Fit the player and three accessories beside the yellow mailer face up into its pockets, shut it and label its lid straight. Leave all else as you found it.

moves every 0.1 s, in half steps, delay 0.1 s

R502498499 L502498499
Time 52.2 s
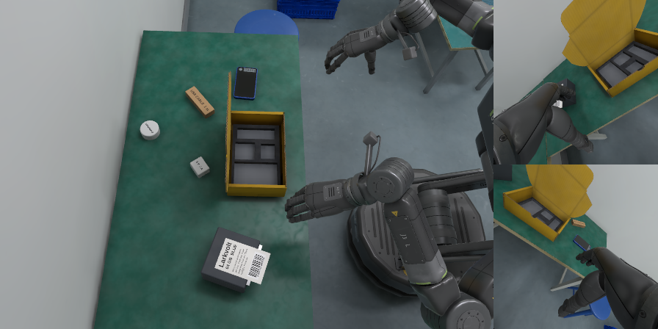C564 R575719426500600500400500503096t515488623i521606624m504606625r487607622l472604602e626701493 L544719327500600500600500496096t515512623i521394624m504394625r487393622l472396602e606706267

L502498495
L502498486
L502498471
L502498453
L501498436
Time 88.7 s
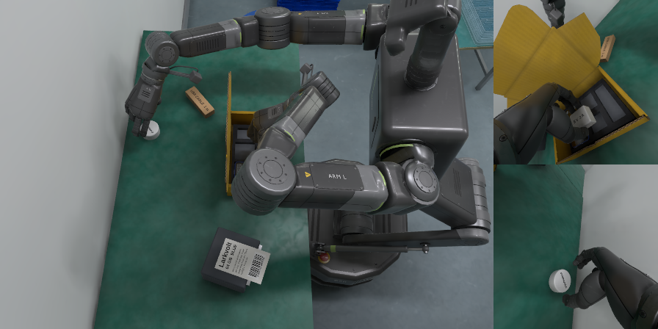C564 R435742397477597507469500405064t515507625i523586625m506587626r491540566l479539560e522703447 L517733380498599486600501498033t516488625i523439624m505440623r490460566l478461560e511664318

hold
hold
R504496500 L503498501
hold
hold
hold
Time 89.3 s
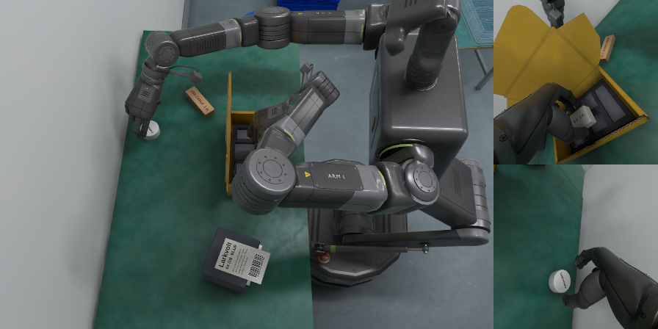C564 R436742397477597507469499405064t515507625i523586625m506587626r491540566l479539560e522703448 L517733381498599486600501498033t516488625i523439624m505440623r490460566l478461560e511664318

L504504498500502500500
L504514498
L503530496499504498500
L503542496499504498500
L503546496
R502496499 L504542498
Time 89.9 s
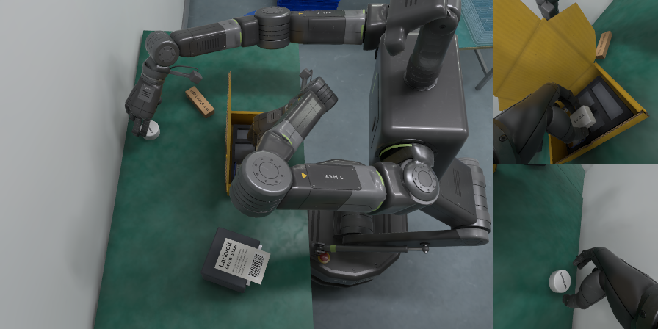C564 R435742397477597507469499405064t515507625i523586625m506587626r491540566l479539560e522703448 L517740380499599486600500495033t516488625i523439624m505440623r490460566l478461560e509669319

L503532501
L503522501
L503514501
R503498501 L502506499
L502502499
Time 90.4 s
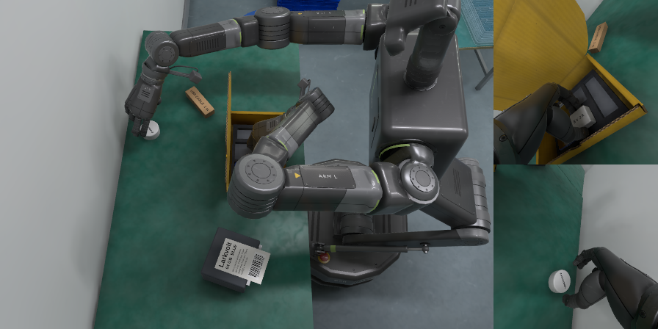C564 R435742397477597507469499405064t515507625i523586625m506587626r491540566l479539560e522702447 L518747380499599486600500495033t516488625i523439624m505440623r490460566l478461560e508674320

hold
hold
hold
Lt497509500i500497500m500497500
Lt497512499i499497500
Lt497512499m501497500
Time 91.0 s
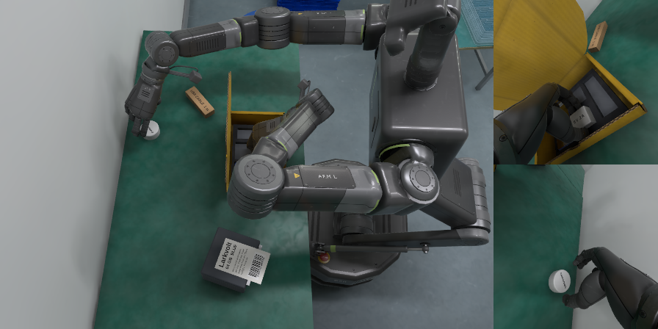C564 R435742397477597507469499405064t515507625i523586625m506587626r491540566l479539560e522702447 L518747380499599486600500495041t514494625i522437624m505438623r490460566l478461560e508674320

Lt499506499i499497500m501497500
L503498501t500501499i500497500m500497500
Lt502496499i501497500m499496500
Li501497500
hold
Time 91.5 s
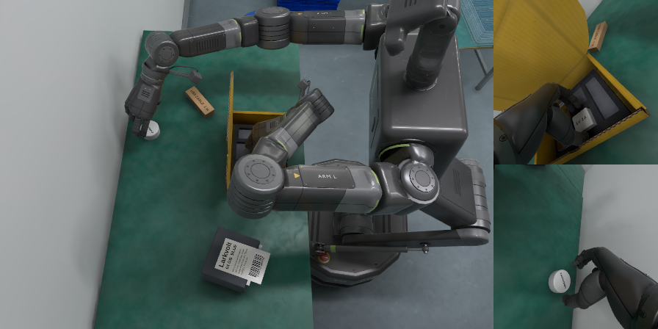C564 R435742397477597507469499405064t515507625i523586625m506587626r491540566l479539560e522702448 L518747380499599486600500495047t514494624i523432624m504433623r490460566l478461560e508674320

hold
R503504501 L503494501
R503514501 L503486501
R503526501 L502470499e506474490
R504532500 L502454499
R504534500 L501440502
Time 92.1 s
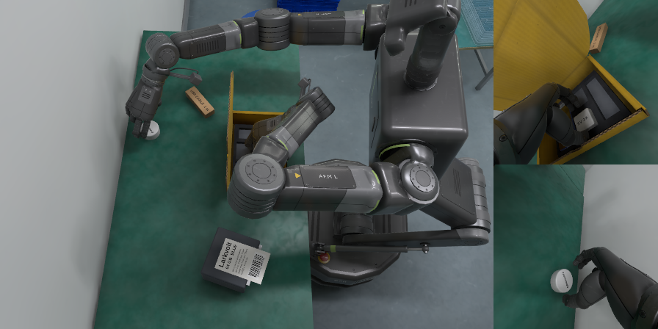C564 R435746397477597507468500405064t515507625i523586625m506587626r491540566l479539560e523705447 L518744380499599486600500495047t515494624i523432624m504432623r490460566l478461560e509669319

R504534500 L503440501i499500501m500501501
R501524502 L500450500i499501501m500502501
R501512502 L502464499
R503504501 Li499501500m500501501
L503492501
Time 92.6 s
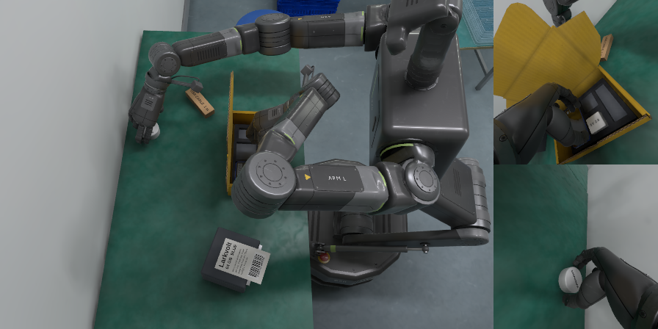C564 R435752397477597507469499405064t515507625i523586625m506587626r491540566l479539560e523708446 L518732380499599486600500495046t515494624i522433625m504434624r490460566l478461560e511664317

hold
hold
Rt502513500i498495500m498495500
Rt501512501i499496501m497496501
Rt501512500i499496501m498496501
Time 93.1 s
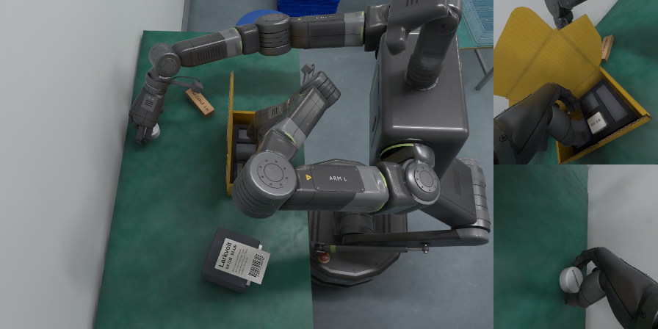C564 R435752398477597507469499405052t516516625i522583626m505583626r491540566l479539560e523708447 L518732380499599486600500495046t515494624i521433625m504434625r490460566l478461560e511664317

Rt501512499i500496500m499496500
Rt501512499i499494500m500495500
Rt501512499i499493500m500495500
Rt501512499
Rt500512499
hold
Rt499512498m500495499
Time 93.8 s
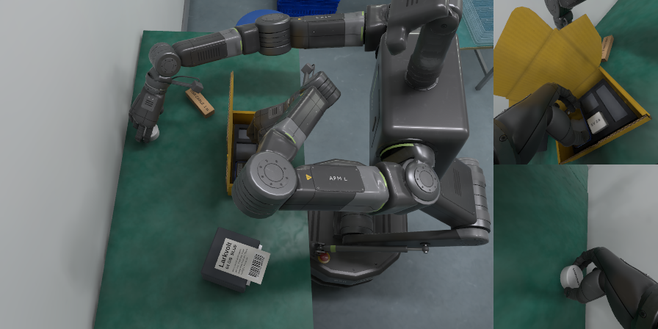C564 R436752398477597507469499405046t517521626i522583626m503582627r491540566l479539560e523708447 L518732380499599486600500495046t515494624i521433625m504434625r490460566l478461560e511664317

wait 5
R503500501
hold
hold
R503494501 L497484499501504502500
R504486505 L495464498503508501500
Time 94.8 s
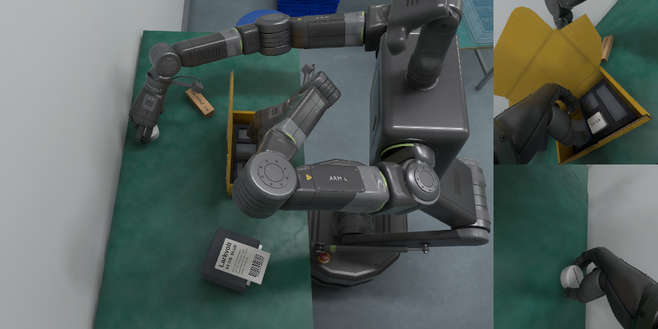C564 R436752398477597507469500405046t516521626i522583626m503582627r491540566l479539560e523708447 L518731380499599486600501494046t515494624i521433625m504434625r490460566l478461560e511663316

R514474516 L491434491505514502500
R530464530500498500500 L491410485505520502500
R549462552500494500500e519506591 L488394470505524502500e545464403
R564462569500492500500 L487390458505526502500
R571464584500492500500 L486396438508526503500
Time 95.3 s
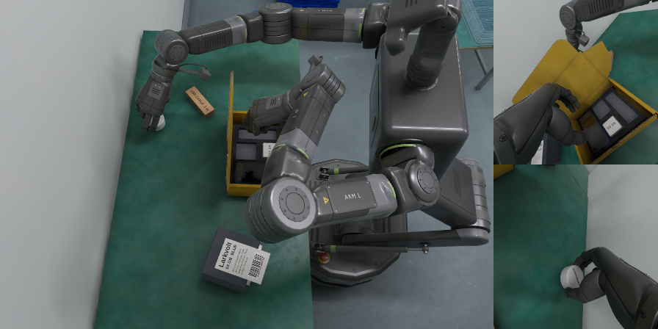C564 R444745407476597507471500404046t516521626i522583626m503582627r491540566l479539560e527709464 L514710374495599491597503477046t515494624i521433625m504434625r490460566l478461560e520656297

R573464585500492500500 L488408424508526503500
R575466588499490498500 L486426405506526504500
R574466587499490498500 L484446395506528504500
R574468587499490498500e556494582 L485474388506528504500
R574468582499492498500 L485498383505526502500
